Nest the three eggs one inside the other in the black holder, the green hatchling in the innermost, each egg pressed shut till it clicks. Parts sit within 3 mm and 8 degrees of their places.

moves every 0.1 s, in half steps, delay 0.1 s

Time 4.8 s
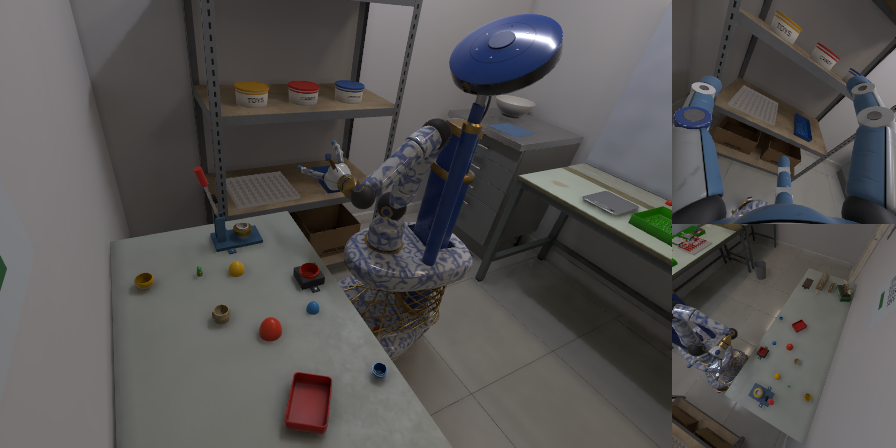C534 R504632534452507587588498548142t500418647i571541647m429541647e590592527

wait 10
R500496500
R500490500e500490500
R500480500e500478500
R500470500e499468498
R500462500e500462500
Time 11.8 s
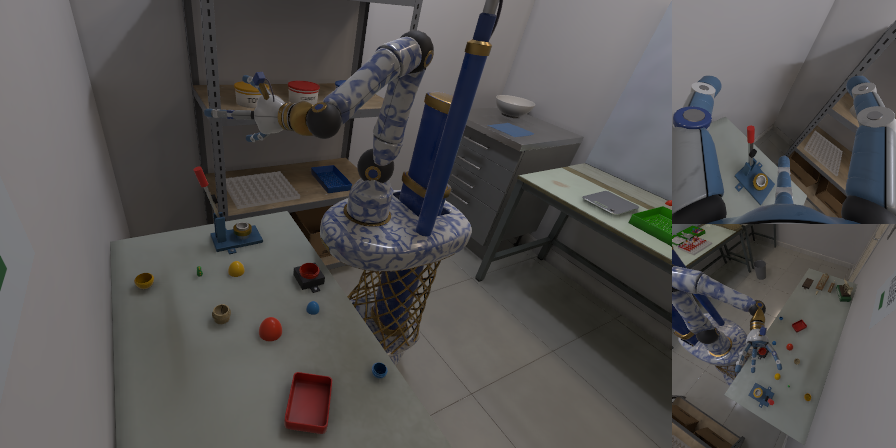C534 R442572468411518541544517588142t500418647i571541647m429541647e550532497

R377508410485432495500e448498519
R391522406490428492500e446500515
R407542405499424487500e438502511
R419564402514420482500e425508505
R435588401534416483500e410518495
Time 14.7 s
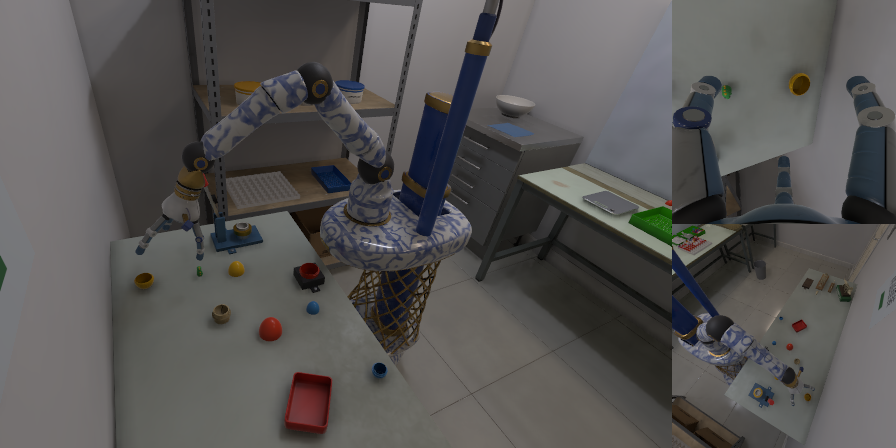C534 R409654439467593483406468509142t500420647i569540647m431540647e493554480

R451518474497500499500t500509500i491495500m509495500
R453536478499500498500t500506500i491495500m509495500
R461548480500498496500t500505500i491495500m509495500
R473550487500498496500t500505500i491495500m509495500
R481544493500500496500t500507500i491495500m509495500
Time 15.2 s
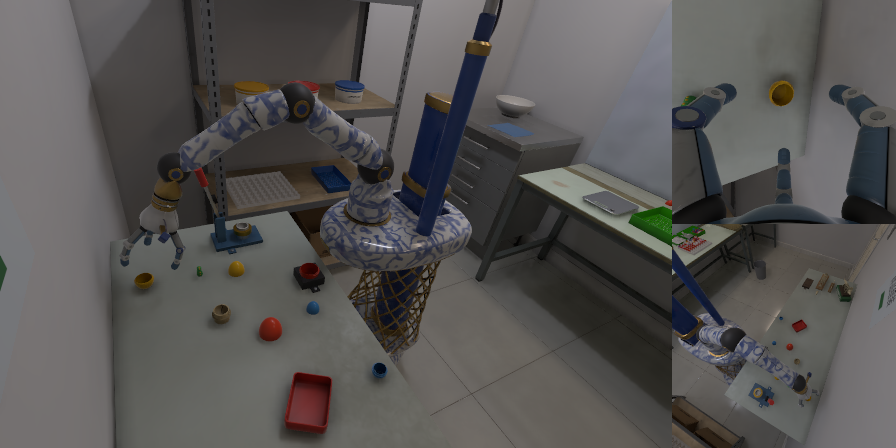C534 R397661433469594483405471509110t500435647i553531647m447531647e482567476

R490532495t500508500i490494500m510494500
R495520496t500508500i490494500m510494500
R499510498t500508500i490494496m510494496
R500502500500500500500t500508500i490494491m510494491
Rt500508499i496497495m504497495
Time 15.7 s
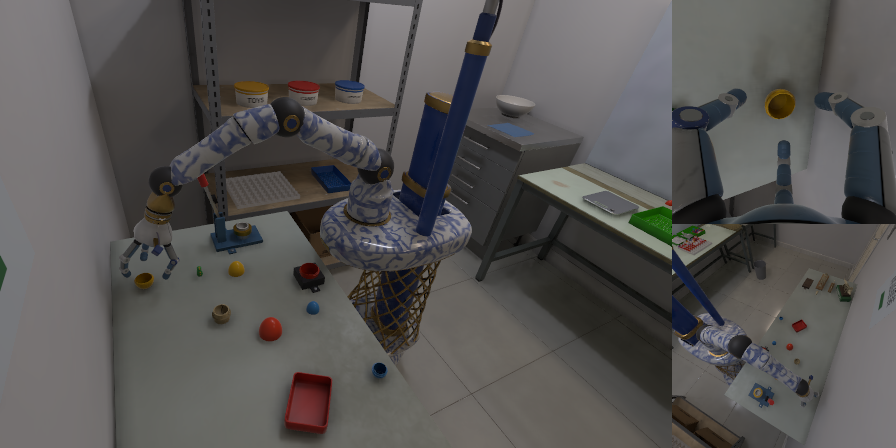C534 R394669432472594483404473509079t500446647i539522646m461522646e478574474

Rt500509497i496498495m504498495
Rt500511492i498499497m502499497
Rt500508497i495497497m505497497
Rt500510500i488493494m512493494
R496502498501500497500t500502498i501501500m499501500
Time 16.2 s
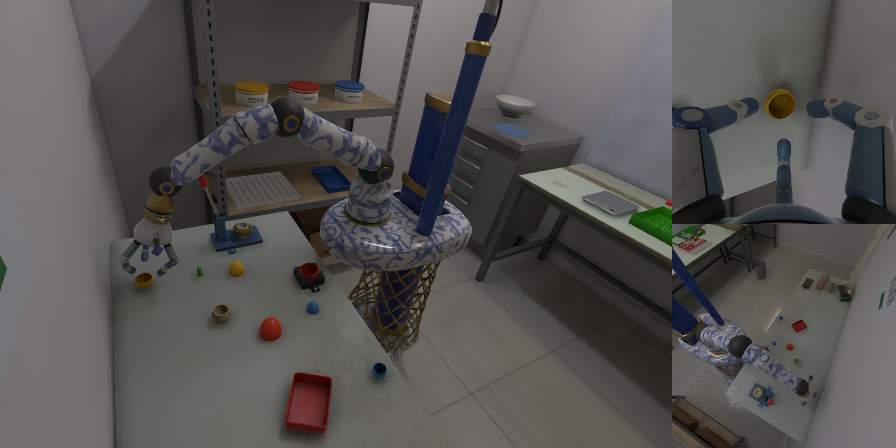C534 R394669432472594483404473509057t500462641i530517638m470517638e478574474

R490504495501500494500t500503497i499500500m501500500
R488510496504500488500t500498496i505503500m495503500
R490514495505498482500t500499497i504502501m496502501
R492516495506498480500
R494516499504500481500t500499499
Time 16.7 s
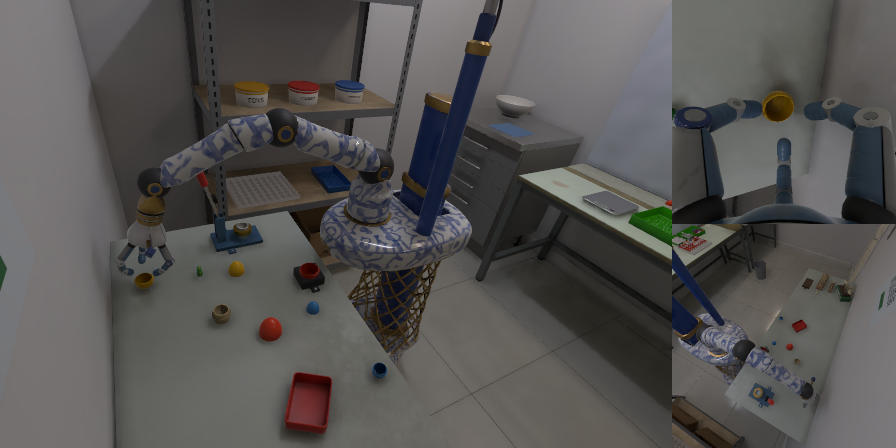C534 R393671431480597485402481508052t500465638i529517636m471517636e474583473

R497516499503500486500
R497518499502500492500
R498520501501500494500
R498522501
R500522500
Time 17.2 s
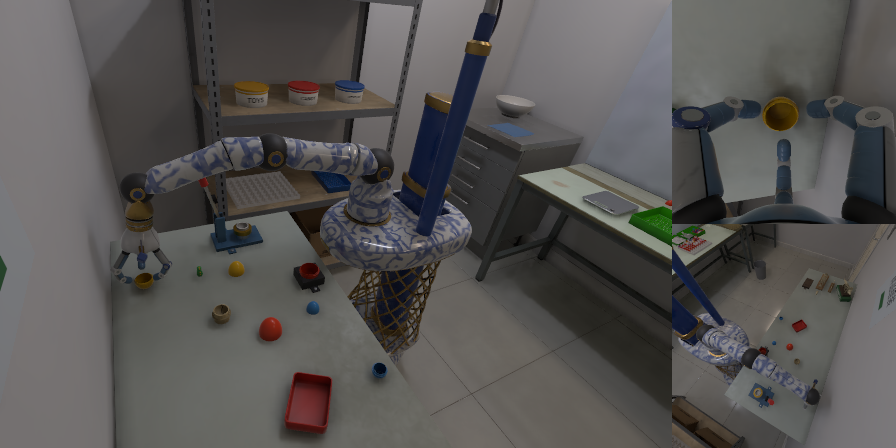C534 R392677431492599488400493507056t500464637i531518637m469518637e469599472

R500518500
R500512500
R500504500
hold
hold
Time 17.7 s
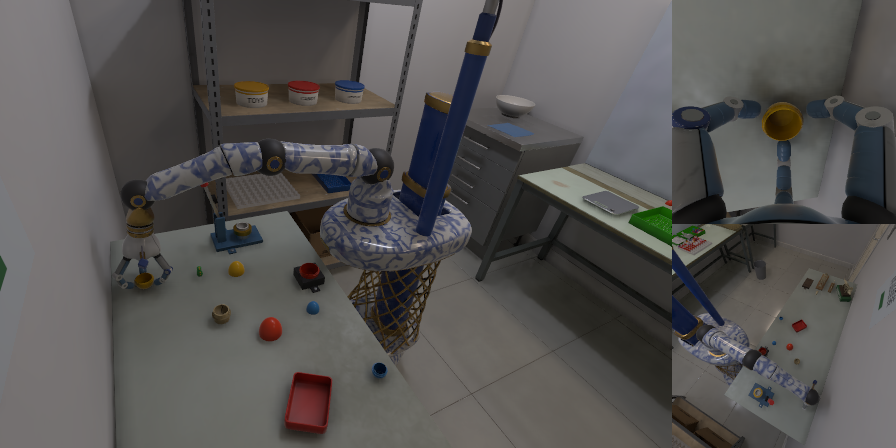C534 R392680431492599488400493507056t500464637i531518637m469518637e469600472

Rt500506495i496498495m504498495
hold
Rt500504497i496498497m504498497
Ri496498499m504498499
Ri495497500m505497500
Rt500501500
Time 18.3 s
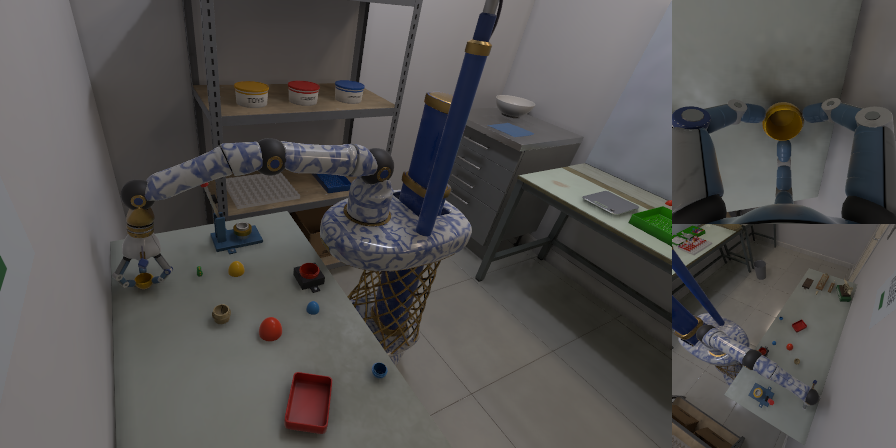C534 R392680431492599488401493507045t500469633i526515633m474515633e469600472

Rt500502500i498499500m502499500
Rt500498500
Rt500500499i496498498m504498498
Rt500502499i494497497m506497497
R500494500
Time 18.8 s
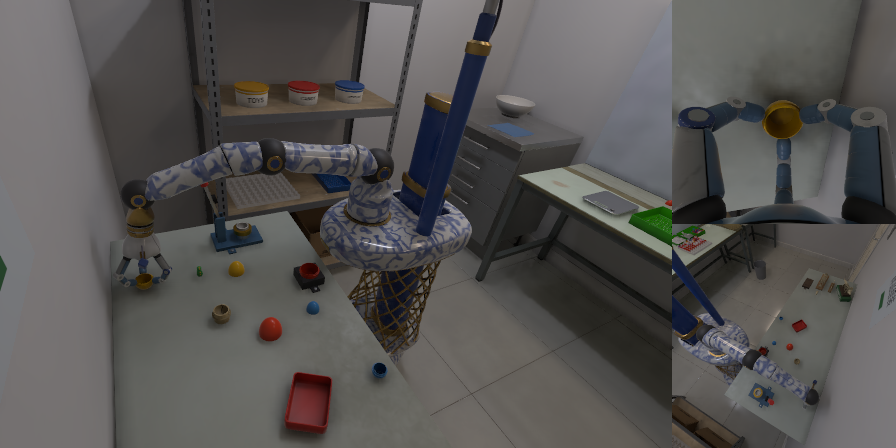C534 R392680431492599488401493507040t500469633i523513632m477513633e469600472

R500482500t500503499
R503466501499500503500i495497498
R510448501498502508500t500504498i495497497m505497497
R523442502493506516500i494496497m506497497
R540446503491508522500t500505498i493496497m506496497
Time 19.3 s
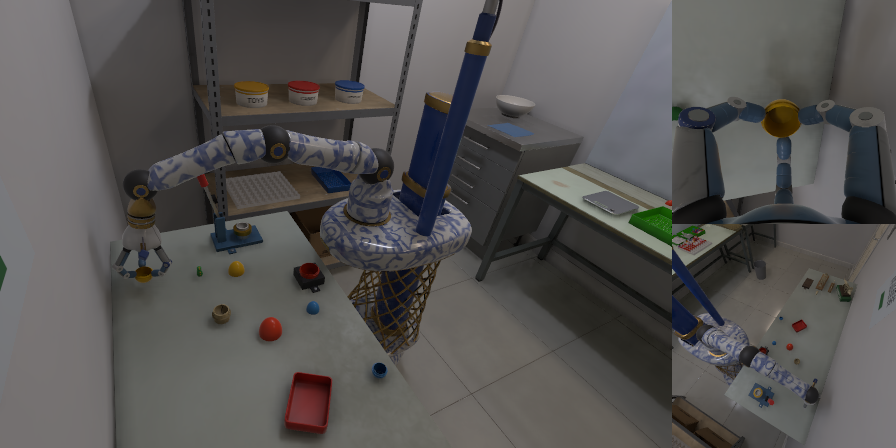C534 R394670431485598486401486509039t500469633i522513632m478513632e473584473

R558456506489508528500
R573468506488510529500
R586478510486512523500
R598486509487512513500
R607492508492512503500
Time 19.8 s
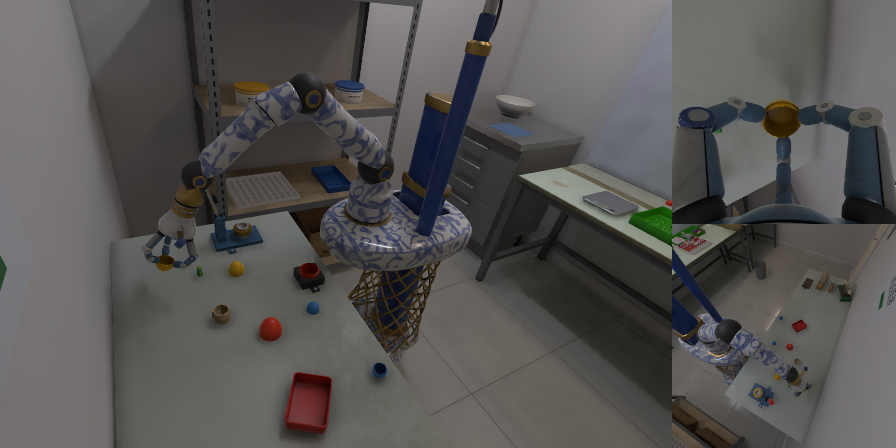C534 R411662432463590478408467520039t500469633i522513632m478512632e490559476

R610498509493514493500
R607500508494514487500
R605502509495512482500
R600504508497510481500
R590504507499508487500
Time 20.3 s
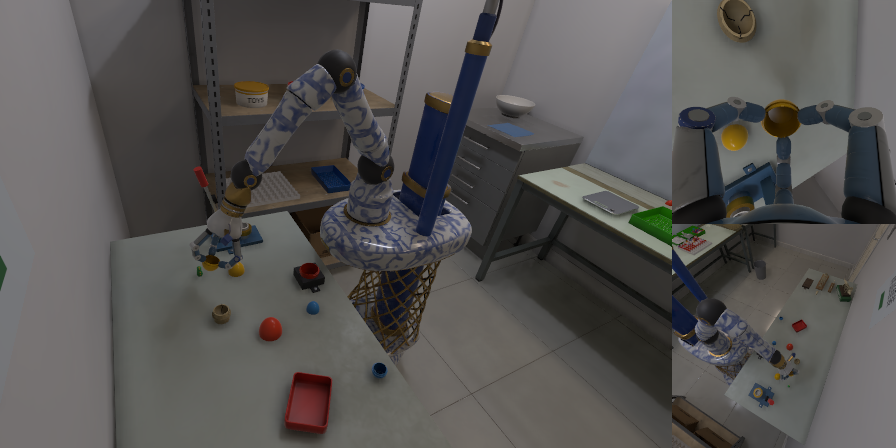C534 R439661434467591476409475533039t500469633i522513633m478512632e507545479

R574506505497506492500
R560508505498504497500
R543508504499502498500t500506497i494495496
R529508501499502498500
R514508500
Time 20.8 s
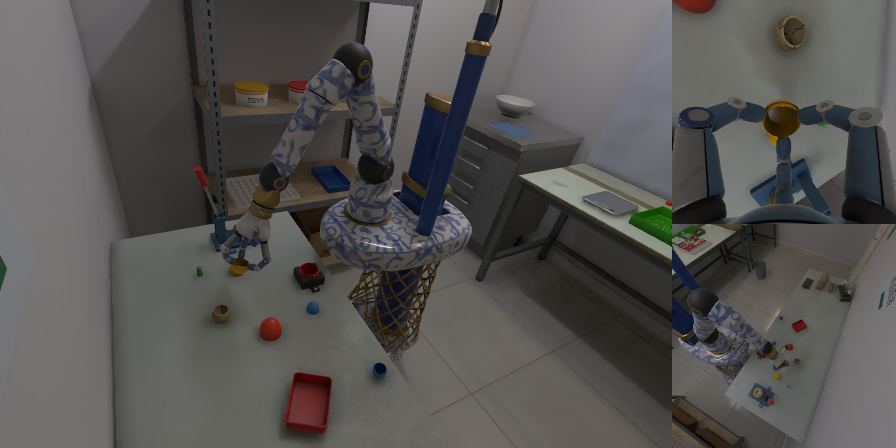C534 R457663436469592475410480538039t500469633i522513632m478512632e516540481

hold
hold
hold
B496500500
B484500500
B469500501
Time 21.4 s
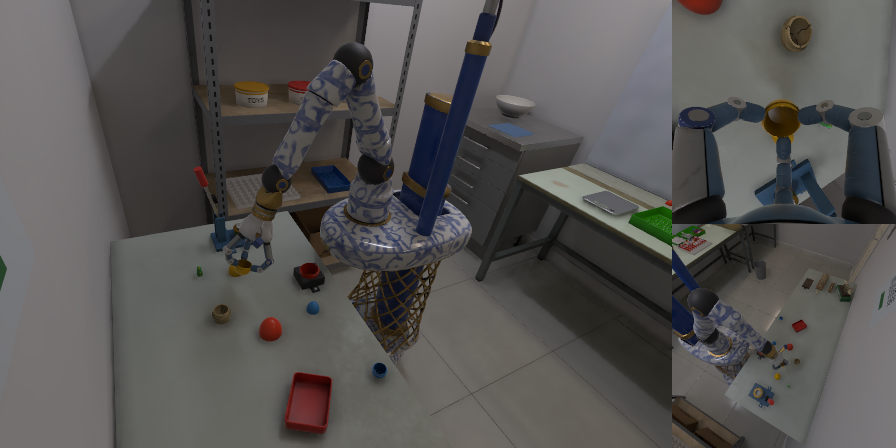C534 R458663436470592475410480538039t500469633i522513632m478513632e516540481

B456500501
B450500501
B450500501
B458500501
R500500500 B471500500
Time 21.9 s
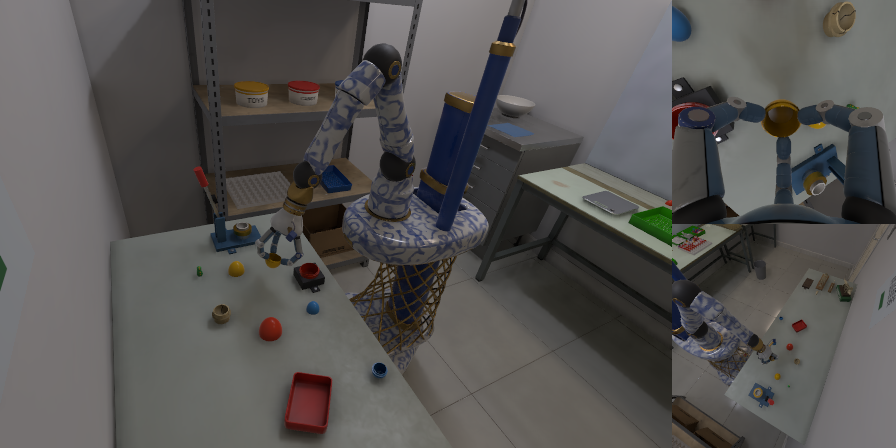C534 R478663446469592475410480538039t500469633i522513632m478513632e536540491

R497502499500500500500 B486500500
hold
Rm505496498
hold
hold
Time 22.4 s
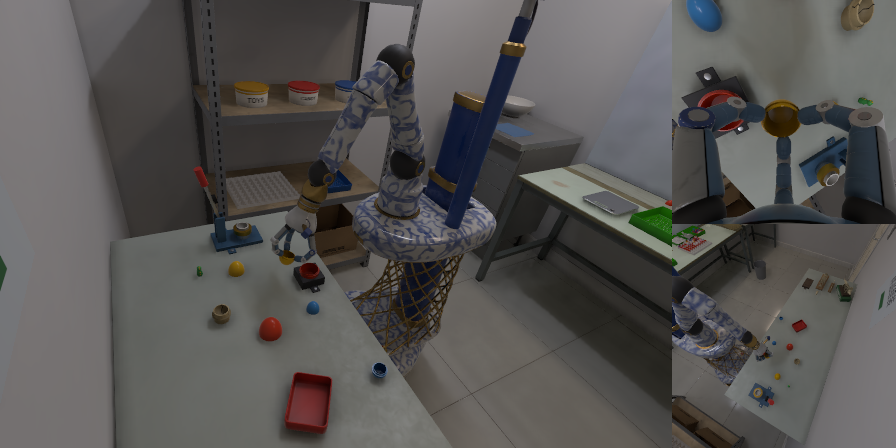C534 R485663449469592475410480538039t500469633i522513632m478512633e543540495

hold
R504500507502498496500i495494496
R511498514507496493500
R514500519510496489500
R517502520514494484500
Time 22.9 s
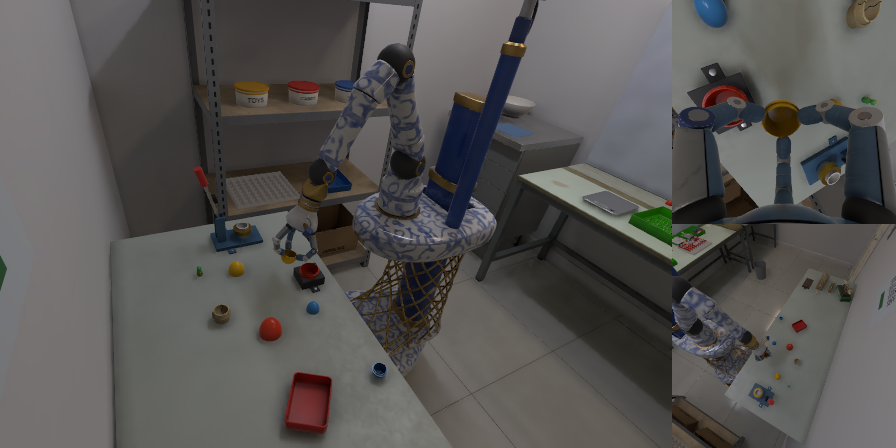C534 R486663451472593477409481536039t500469633i522512632m478512633e544540495

R516504521515492483500
R514506519514492484500
R513508518512494485500
R509510514510496489500
R506510510507496493500
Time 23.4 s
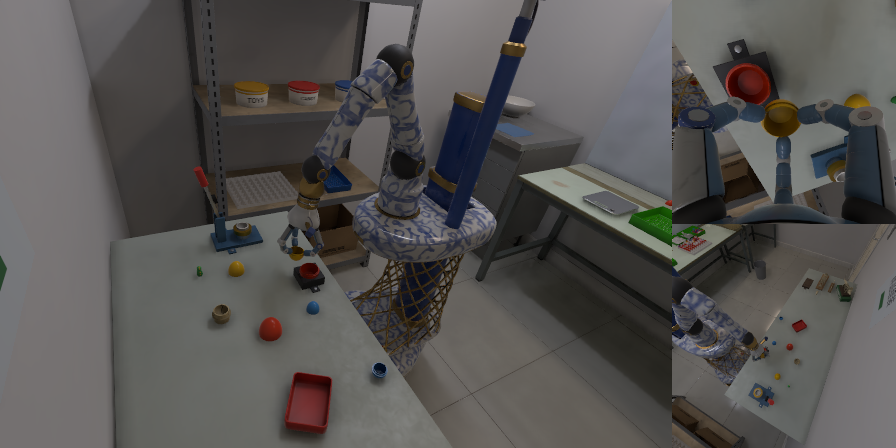C534 R491665457487598488404491528039t500469633i522511632m477512633e542541494

R504508507504498495500
Ri495496497m506495497
R500502500
hold
hold
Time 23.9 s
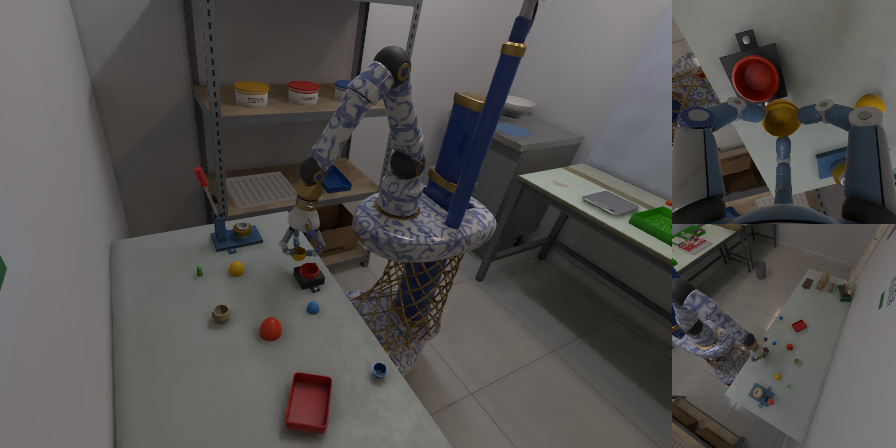C534 R492667458490599490404493527039t500469633i522511632m477512633e541542494

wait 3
R501498502
hold
R501500502
hold
hold
R509500492t500506496i495497497
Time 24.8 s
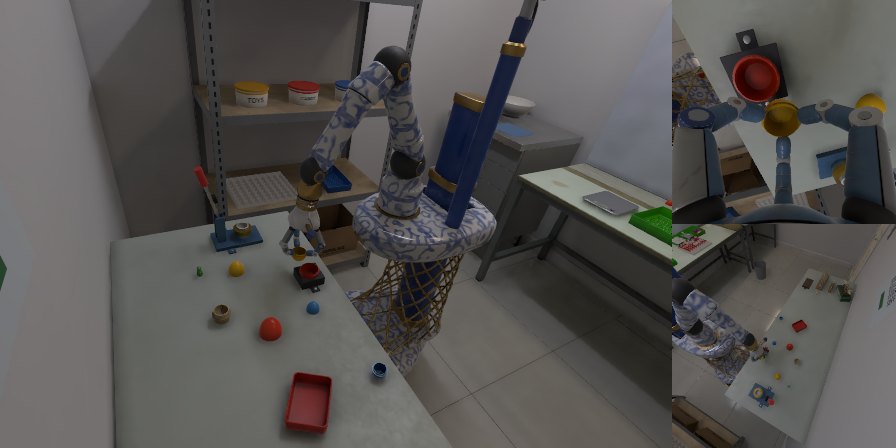C534 R492667458490599490404493527039t500469633i522511632m477512633e541541494

R522504482
R532508475
R536514475
R529522479
R520528483
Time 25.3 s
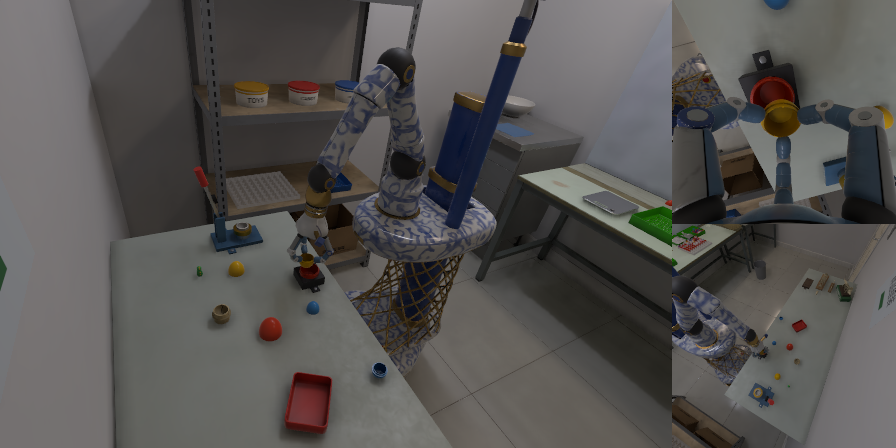C534 R499670453490599490404493527039t500469632i522512632m477512633e543542490

R509526492
R503522498
R500516500
R500512500
hold
